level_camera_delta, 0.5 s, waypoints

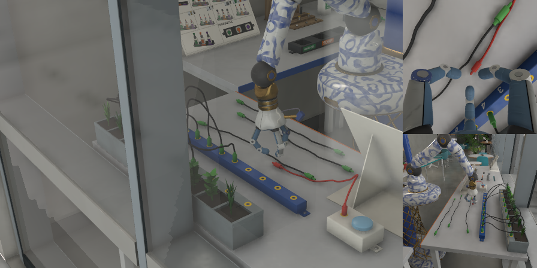R 176 974 1690, 13 99 -12, -70 1 -71, 35, tips 0 -26 133, 22 13 133, -22 13 133. Base. Camera 1013, -2 47 88, 100 5 0

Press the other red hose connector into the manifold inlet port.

R510516470500509501495t500502500i498499500m502499500 B500500500
